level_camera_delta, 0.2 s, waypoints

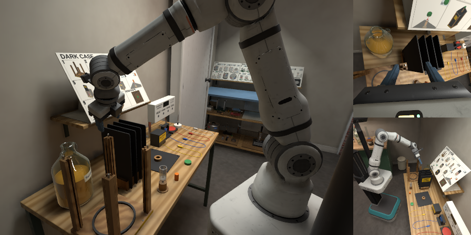R -230 241 606, -20 82 54, 48 -39 78, 66. Base. Camera 586, 1 34 94, 100 -4 0

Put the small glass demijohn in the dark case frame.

R435525493486510517500 B499500500
